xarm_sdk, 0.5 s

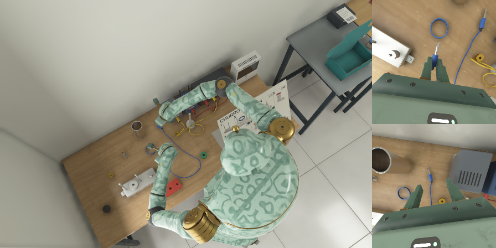R 573 -41 123, 34 2 -94, 10 -100 1, 59. L 439 101 81, 31 3 -95, 8 -100 0, 12. Base. Camera -19 295 1624, 29 -25 -92, -73 -68 -5
right.set_servo_cartesian([573.3, -40.7, 122.9, 179.4, -20.1, 5.7])
right.set_gripper_position(460)
left.set_servo_cartesian([439.0, 101.3, 81.3, -179.7, -18.3, 4.3])
left.set_gripper_position(95)
base.move(0.0, 0.0, 0.0)

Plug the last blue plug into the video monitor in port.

right.set_servo_cartesian([587.7, -8.7, 46.5, 179.3, -22.5, 10.5])
left.set_servo_cartesian([445.6, 116.1, 89.5, -179.6, -21.0, 0.0])
left.set_gripper_position(0)
